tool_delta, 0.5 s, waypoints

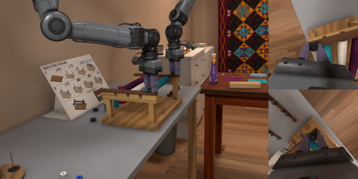R 198 286 1362, 1 100 0, 53 0 -85, 28. L 54 286 1055, 0 100 0, -61 0 79, 29. Base. Camera 1262, -2 26 97, 100 6 0

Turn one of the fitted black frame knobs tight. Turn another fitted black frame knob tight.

R500500500500500615472 L500500500500500615471 B500500500
